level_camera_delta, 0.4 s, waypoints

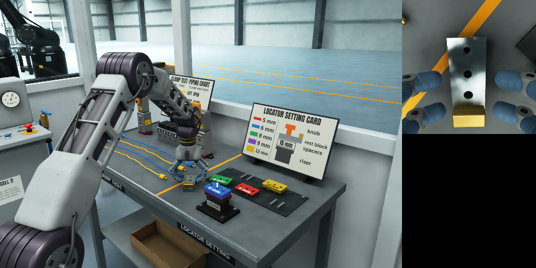R -58 564 1045, 0 100 0, 100 0 -8, 50, tips 19 -33 132, 18 33 132, -18 33 132, -18 -33 132. Base. Camera 588, -1 34 94, 100 3 0

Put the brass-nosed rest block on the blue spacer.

R500522500500500500499t500500500i500500500m500500500r500500500 B500500500
